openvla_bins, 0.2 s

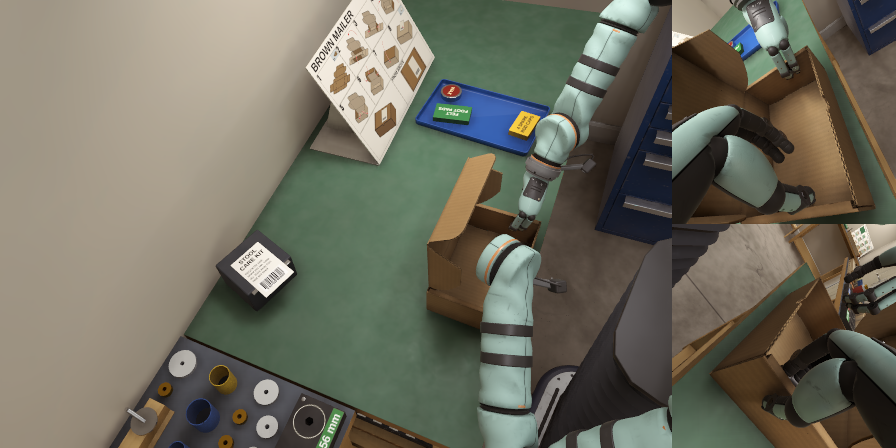R 374 -3 1105, -6 50 87, -45 76 -47, 5, tips 13 30 104, 18 47 105, 4 48 105. L 286 109 962, 13 68 72, -5 73 -68, 36, tips 12 -15 105, 18 -63 105, 3 -63 105. Base. Camera 996, -13 -58 -81

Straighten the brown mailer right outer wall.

126 122 132 128 128 128 0 128 128 128 128 128 128 128 127 128 128 128 128 128 128 128 112 128 128 128 128 128 128 128 128 128 128 128 128
